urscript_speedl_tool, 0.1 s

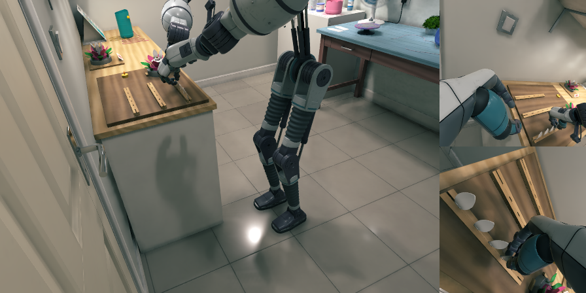R -260 526 1394, 11 78 62, -84 41 -35, 0, tips 22 50 154, 34 68 154, 10 67 154. L -148 318 995, -10 57 82, 96 -14 22, 16, tips 22 -32 153, 23 -83 155, 9 -55 92. Base. Camera 1398, -4 56 83, 100 7 0

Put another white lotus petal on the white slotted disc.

speedl(in_tool([-0.024, -0.017, -0.035, 0.00, 0.00, 0.00]), a=5) # right
rq_move(255) # right
set_thumb([0.000, 0.000, 0.000]) # right
set_index([0.000, 0.000, 0.000]) # right
set_middle([0.000, 0.000, 0.000]) # right
speedl(in_tool([0.000, 0.000, 0.000, 0.00, 0.00, 0.00]), a=5) # left
rq_move(220) # left
set_thumb([0.000, 0.000, 0.000]) # left
set_index([0.000, 0.000, 0.000]) # left
set_middle([0.000, 0.000, 0.000]) # left
set_base([0.000, 0.000, 0.00])
